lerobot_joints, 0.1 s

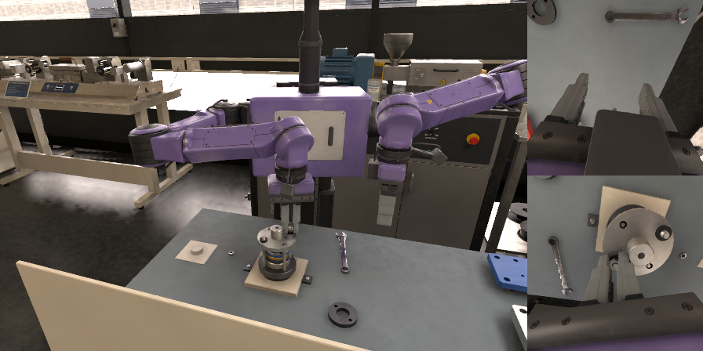R joints 91 33 97 115 -46 -119 -64, 404 -53 129, 1 0 -100, 11 -99 0, 12. L joints 131 50 63 123 -35 -98 -10, 397 156 171, 0 0 -100, -97 26 0, 70. Torso joints 725. Base. Camera 1064 -57 557, -91 -7 -41, -7 100 -2
{"right_j1.pos": 91.2, "right_j2.pos": 32.8, "right_j3.pos": 96.8, "right_j4.pos": 115.2, "right_j5.pos": -46.2, "right_j6.pos": -118.6, "right_j7.pos": -63.9, "right_grip.pos": 13, "left_j1.pos": 130.8, "left_j2.pos": 49.6, "left_j3.pos": 63.2, "left_j4.pos": 123.4, "left_j5.pos": -35.4, "left_j6.pos": -97.9, "left_j7.pos": -9.5, "left_grip.pos": 74, "t1.pos": 725.0, "forward.pos": 0.0, "left.pos": 0.0, "turn_left.pos": 0.0}

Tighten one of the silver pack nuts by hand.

{"right_j1.pos": 99.8, "right_j2.pos": 33.0, "right_j3.pos": 88.7, "right_j4.pos": 115.2, "right_j5.pos": -45.4, "right_j6.pos": -109.7, "right_j7.pos": -27.1, "right_grip.pos": 0, "left_j1.pos": 131.1, "left_j2.pos": 49.7, "left_j3.pos": 63.3, "left_j4.pos": 123.5, "left_j5.pos": -35.1, "left_j6.pos": -98.1, "left_j7.pos": -9.5, "left_grip.pos": 74, "t1.pos": 723.5, "forward.pos": -0.1, "left.pos": 0.0, "turn_left.pos": 0.0}
